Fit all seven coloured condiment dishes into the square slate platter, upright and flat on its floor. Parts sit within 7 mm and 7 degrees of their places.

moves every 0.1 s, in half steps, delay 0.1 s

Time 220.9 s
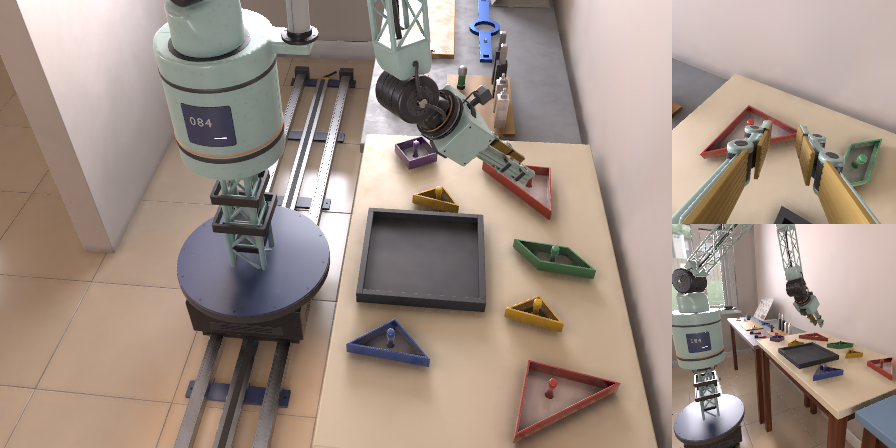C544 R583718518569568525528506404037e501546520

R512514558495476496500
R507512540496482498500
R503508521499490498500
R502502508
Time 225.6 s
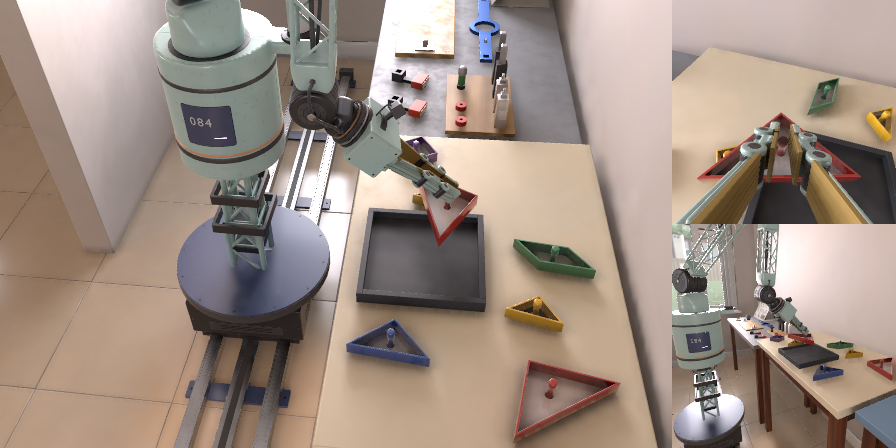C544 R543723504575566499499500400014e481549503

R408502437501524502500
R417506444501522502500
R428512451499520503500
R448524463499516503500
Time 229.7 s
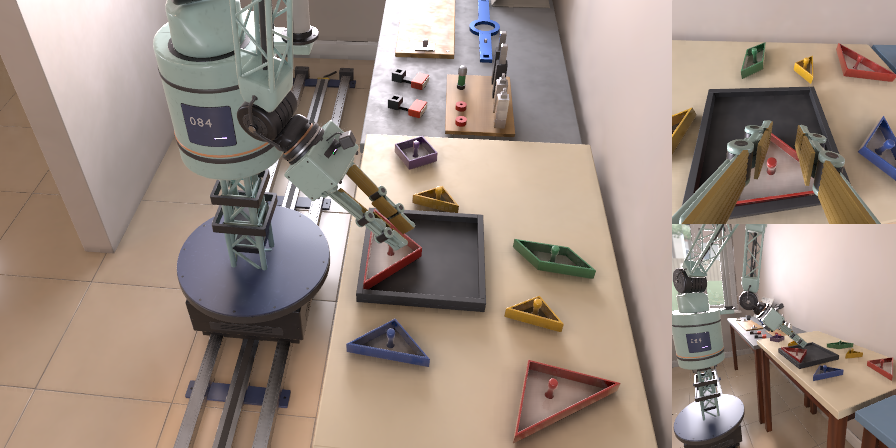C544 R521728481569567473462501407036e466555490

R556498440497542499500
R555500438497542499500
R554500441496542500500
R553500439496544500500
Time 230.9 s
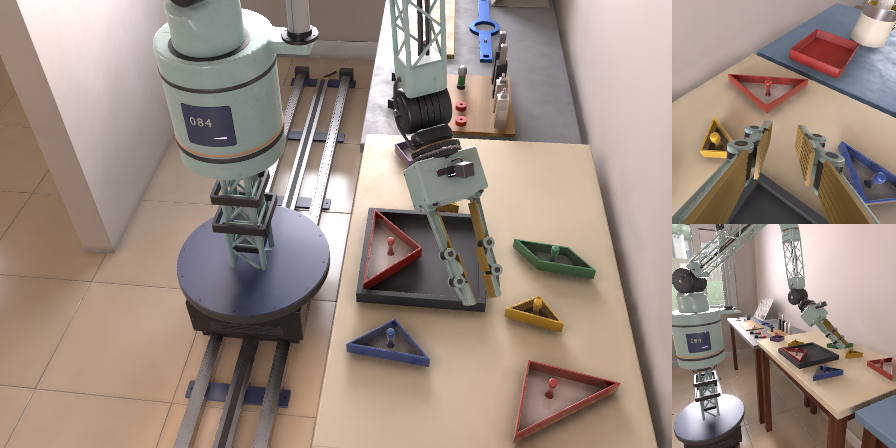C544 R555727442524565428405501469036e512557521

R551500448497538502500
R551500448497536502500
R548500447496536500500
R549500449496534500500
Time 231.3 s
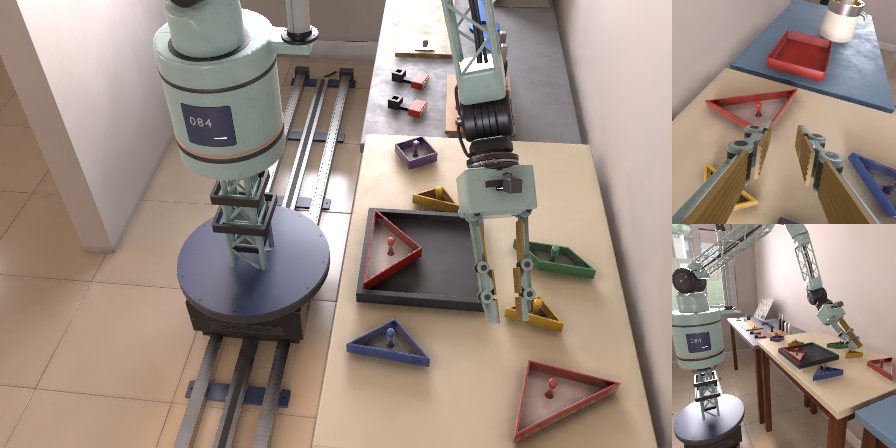C544 R565727430503565424400500496036e522564525

R548502447496534500500
R552504442496536500500
R554512441496536500500
R547520450496532500500
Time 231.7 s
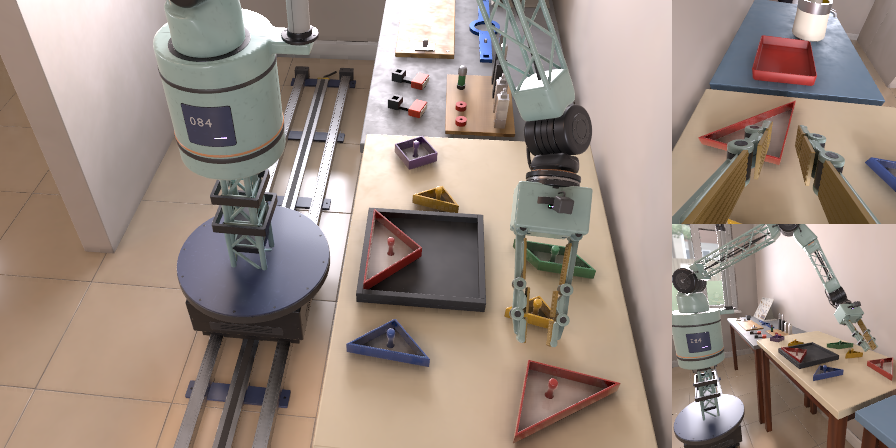C544 R576727418482564425403499522036e531577525

R536524458496524500500
R524520470495516499500
R515514482495508499500
hold
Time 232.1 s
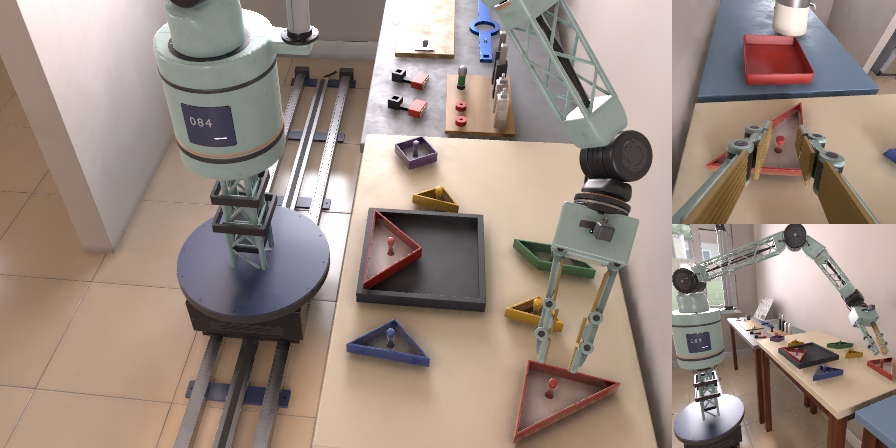C544 R583731411469563429408499540036e539596521

R501504497
hold
hold
hold
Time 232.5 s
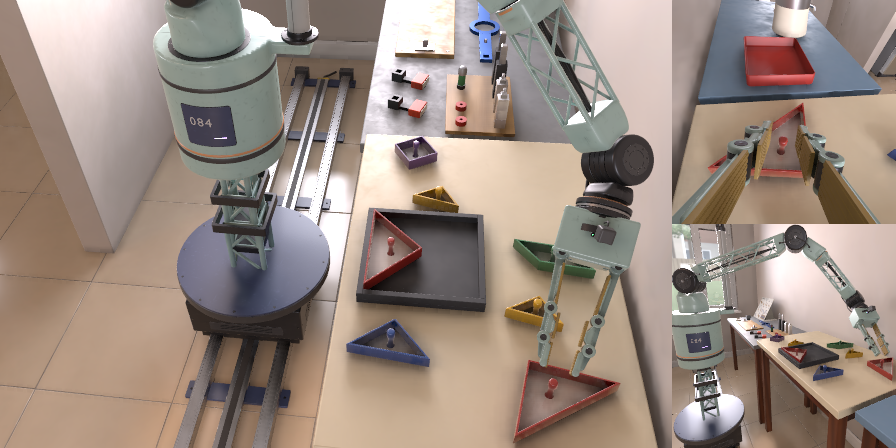C544 R583732410469562428408500539036e539599521

R497510495
R495524487
R492530482
R491526484
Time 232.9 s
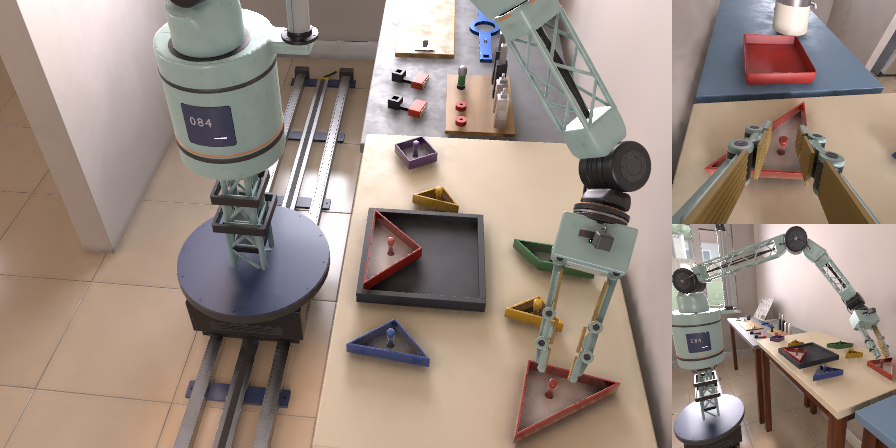C544 R582735408469562428408500539036e539600520

R494518490
R496514493
R498506497
hold
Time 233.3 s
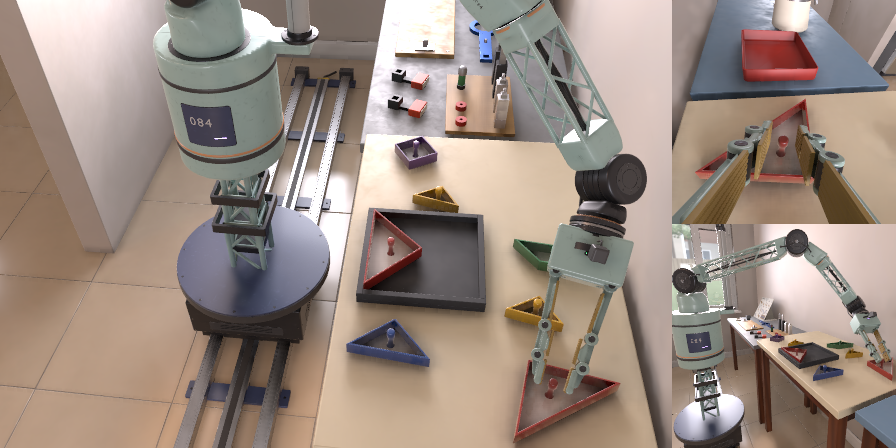C544 R581739406469562428408500539036e539604518

hold
R500500500500500500464
R500500500
hold
hold
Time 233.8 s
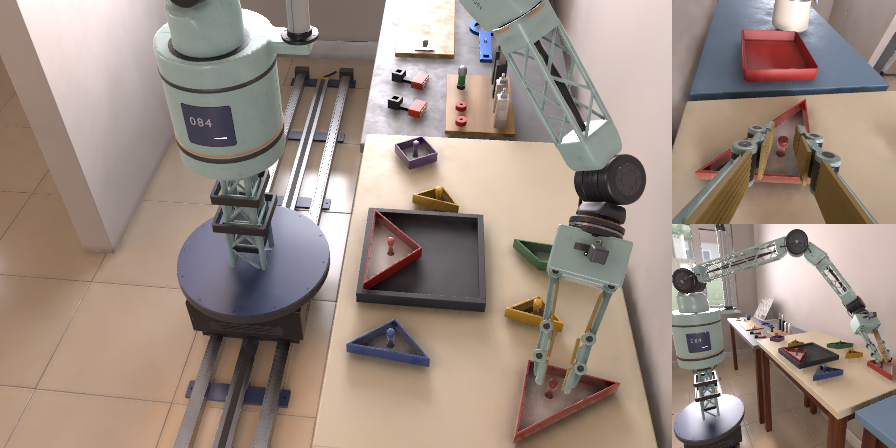C544 R581739406469562428408500539030e539604518

hold
hold
R500496500
R500482500
R500464500
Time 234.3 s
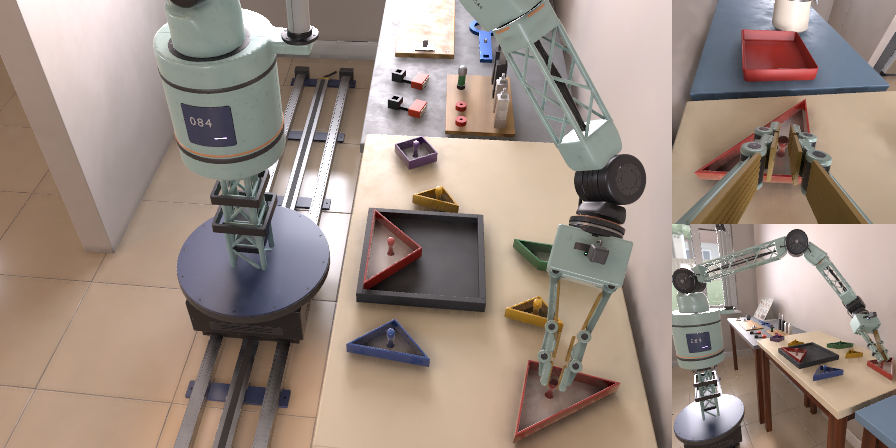C544 R581739406469562428408500539014e539604518

R498444508500496500500
R491432517500490500500
R483430531500478500500
R477444544503468501500
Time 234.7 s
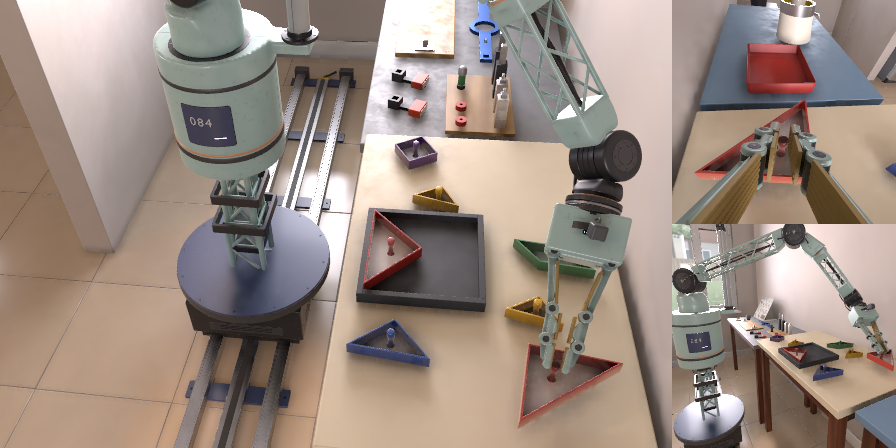C544 R580726408475561425406501533014e536593520

R472468551503464501500
R472488551504464502500
R472498548502466503500
R474500547502466503500
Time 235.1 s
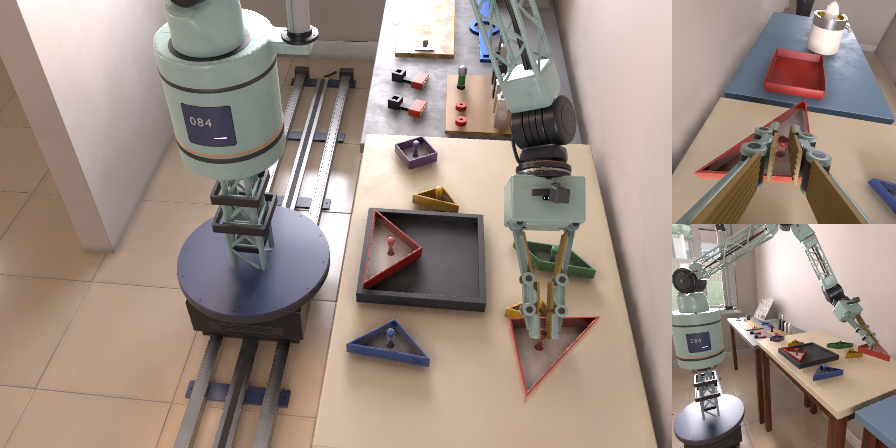C544 R575721419497561421400501504014e527571525

R473500546504466502500
R472502544503466501500
R472502544503466501500
R475502545501466502500
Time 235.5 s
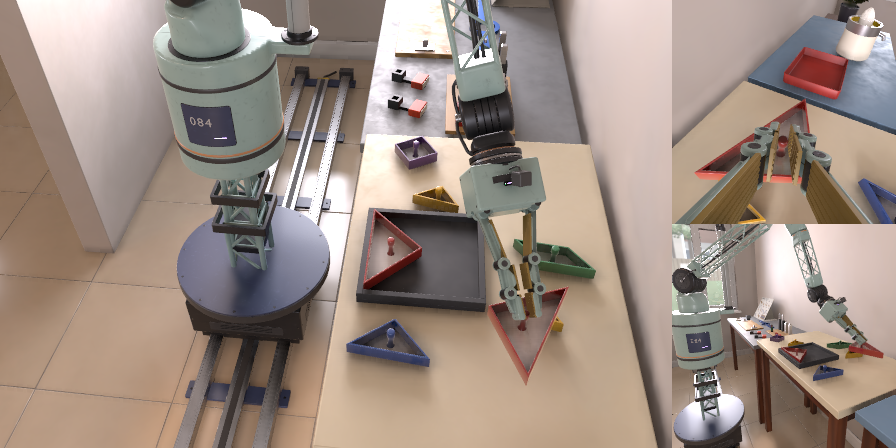C544 R569721429517562423402500478014e520561525

R473500546501464502500
R475500545503462501500
R473500546503462501500
R476500546503460501500
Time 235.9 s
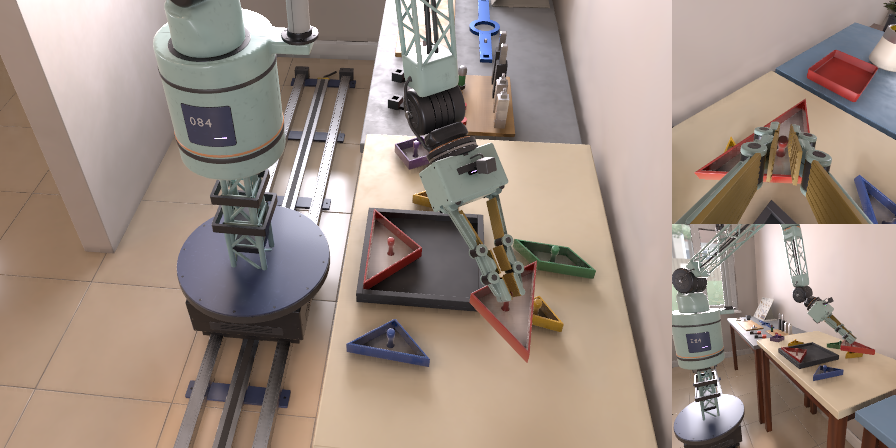C544 R563721440537562431412500453014e511555521

R475498545500460500500
R473500546502460499500
R476502546502458499500
R477500544502458499500
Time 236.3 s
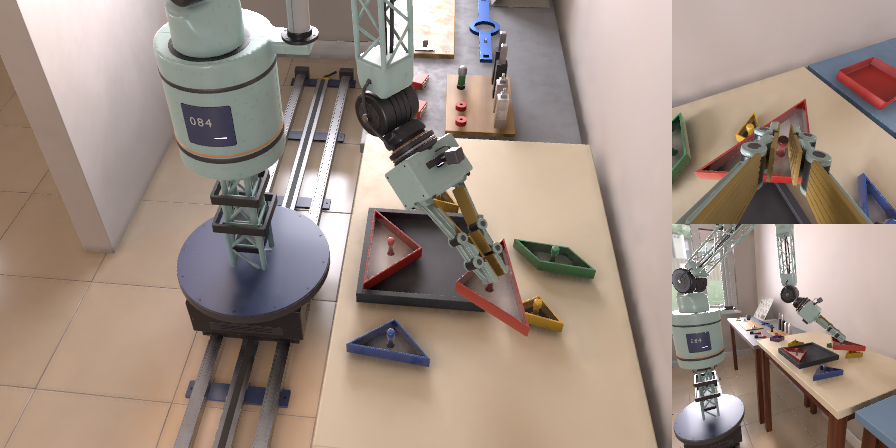C544 R559721450552563442426499433014e501552514

R475498545501458497500
R475498545501458497500
R476498542501458497500
R476500542502458499500
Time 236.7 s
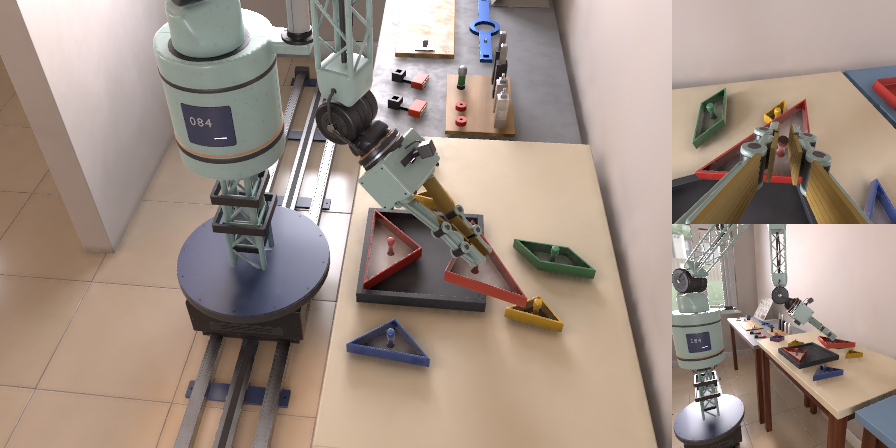C544 R553721462568562462452499412014e489551506

R474500543502460499500
R476500542500460500500
R477498541499458498500
R477498541501458497500
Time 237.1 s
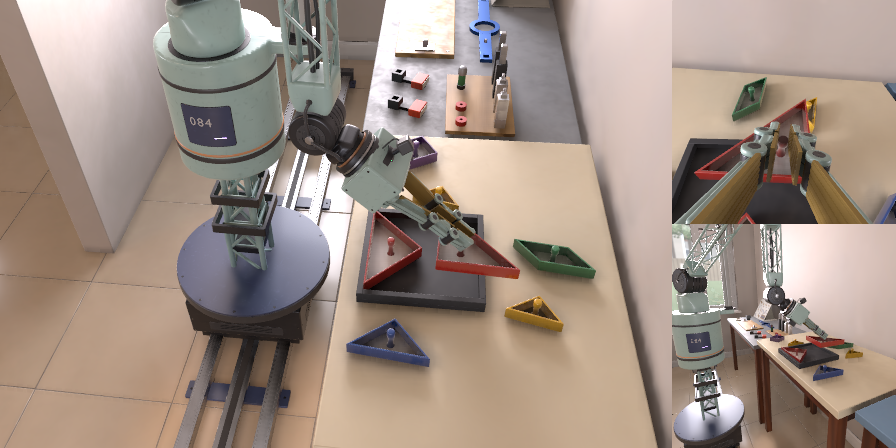C544 R547721472576563483479499402014e478550499

R476498542501460497500
R478500543501460497500
R478500543502460499500
R478500543500460500500
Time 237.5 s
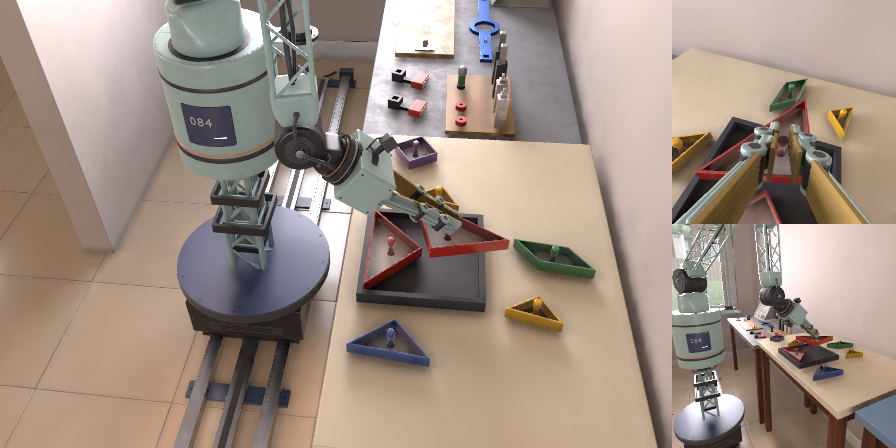C544 R542721482578563507508500400014e469551494

R478500543499460498500
R478500543499460498500
R481504539502462499500
R483508538502464499500
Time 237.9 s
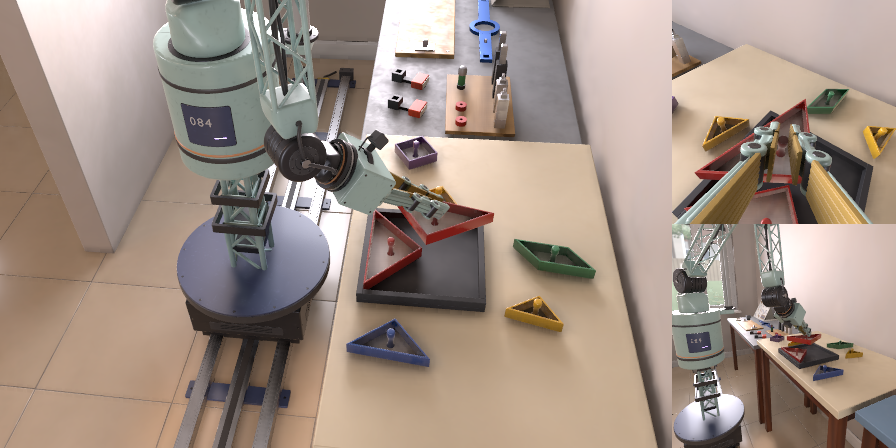C544 R537721493573563528537500407014e466552492

R486518529499472498500
R490528519499480498500
R496530509500488500500
R500522504
